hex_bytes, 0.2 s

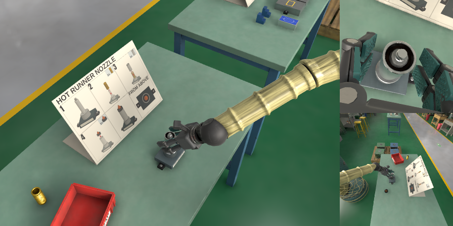R -1 962 710, -60 69 39, 54 -1 84, 68. Camera 1067, 0 75 66, 100 0 0

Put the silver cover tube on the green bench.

7FD7FB7FE800800800BF4
